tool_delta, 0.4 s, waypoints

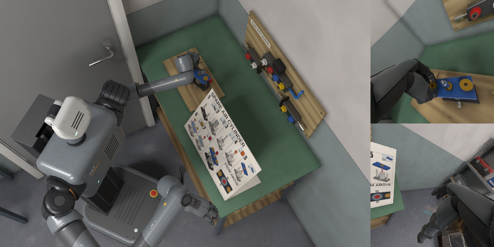R 4 1450 291, 0 100 0, 91 0 -41, 96, tips 17 -13 122, 29 106 124, 6 107 125, -18 107 121. L -18 1636 1028, -1 100 0, -27 0 -96, 16, tips 17 -33 122, 25 -66 124, 6 -65 124, -13 -40 64. Camera 1745, -3 91 40, 100 4 0

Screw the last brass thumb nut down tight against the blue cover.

R501499500500500500500 L498500499502501603484t503475490i499513496m500513495r500500495
